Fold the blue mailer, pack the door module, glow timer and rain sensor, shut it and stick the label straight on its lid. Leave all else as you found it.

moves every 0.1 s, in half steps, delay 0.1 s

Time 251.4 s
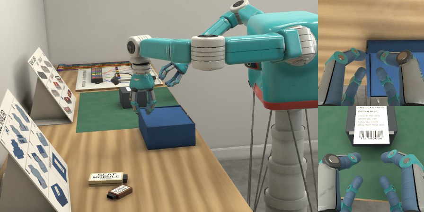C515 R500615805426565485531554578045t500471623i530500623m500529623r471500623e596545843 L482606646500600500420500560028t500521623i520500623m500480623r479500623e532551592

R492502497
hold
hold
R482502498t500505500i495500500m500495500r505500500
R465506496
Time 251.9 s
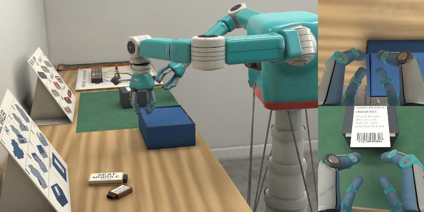C515 R497617804425565485531554578045t500471623i530500623m500529623r471500623e594549843 L482606646500600500420500560028t500521623i520500623m500480623r479500623e532551592

R454508493t500505500i494500500m500494500r505500500
R452508492502502501500t500505500i494500500m500494500r506500500
R458506494t500505500i494500500m500494500r505500500
R467502495t500505500i494500500m500494500r506500500
R476500496t500505500i494500500m500494500r506500500
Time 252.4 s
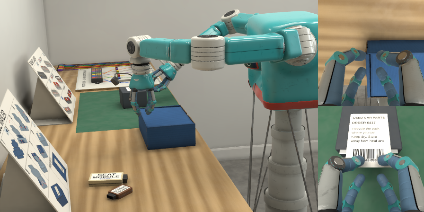C515 R486620803425565486531554578030t500478623i522500624m500522624r478500623e585556841 L482606646500600500420500560028t500521623i520500623m500480623r479500623e532551592

R483500496t500505500i494500500m500494500r506500500e484504494
R492498497t500505500i499500500m500494500r506500500e492500497
Rt500505500m500494500r506500500e494496498
Rt500505500m500494500r506500500
Rt500501500m500494500r506500500
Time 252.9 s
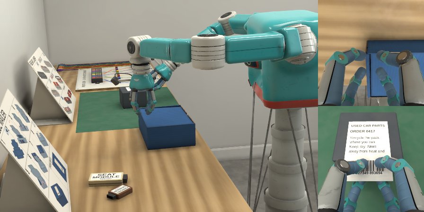C515 R482620802425564486531554578015t500485624i517500624m500514624r486500624e581557840 L483607646500600500420500560028t500521623i520500623m500480623r479500623e532551593

Rm500493499r506500499
Rm500493499r507500499
Rt500506497i494500497m500493496r506500496
Rt500509496i490500495m500491494r509500494
Rt500510496i489500495m500490494r509500494
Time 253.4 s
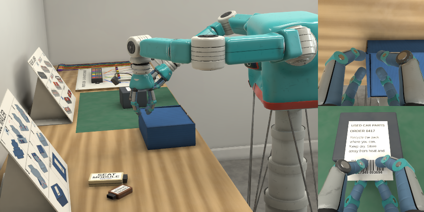C515 R482620802425564486531554578010t500485624i518500623m500508624r492500624e581556840 L482606646500600500420500560028t500521623i520500623m500480623r479500623e532551592

Rt500510496i489500496m500490494r510500495
Rt500510495i489500495m500489493r511500494
Rt500511494i489500494m500488492r512500493
Rt500511494i488500494m500487492r513500492
Rt500511494i487500493m500486491r514500491
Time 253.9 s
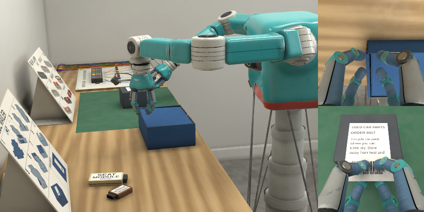C515 R481619802424564486531554578005t500488623i513500621m500506622r493500622e581556840 L482606646500600500420500560028t500521623i520500623m500480623r479500623e532551592

Rt500512493i486500492m500485490r515500490
R504506501499500497500t500513493i485500492m500484489r516500489
hold
hold
R506504502
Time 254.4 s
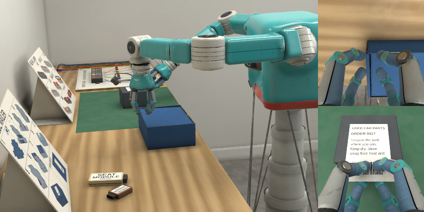C515 R481619802424563485530555578003t500489622i512500621m500506622r494500622e581556840 L482606646500600500420500560028t500521623i520500623m500480623r479500623e532551592

R508502503
R508500503
R508498503
R509498504
hold
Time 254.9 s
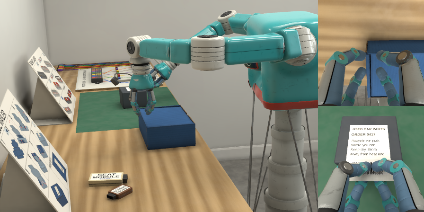C515 R481618802424564485530554578001t500491622i511500620m500506622r494500622e581556840 L482606646500600500420500560028t500521623i520500623m500480623r479500623e532551592

R511500502
hold
hold
R517494504
R526486505
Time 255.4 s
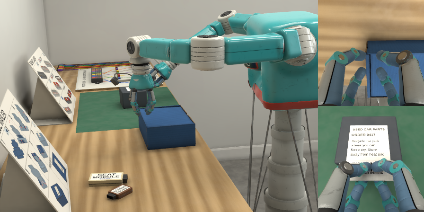C515 R481618802424564485530554578001t500492622i510500620m500506622r494500622e582555840 L482606646500600500420500560028t500521623i520500623m500480623r479500623e532551592

R540468508
R543452507t500506496i492500495m500486491r514500491
R542442499t500504498i496500498m500489494r511500494
R539444481
R527454441t500505497
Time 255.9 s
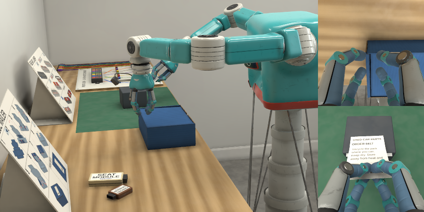C515 R490610803425564486531554578000t500493621i508500619m500506622r494500622e589547842 L482606646500600500420500560028t500521623i520500623m500480623r479500623e532551592

R512468402500502500500
R502476379
R501478376e421546478
R502476374e409546468
R504476372500502500500e397550453
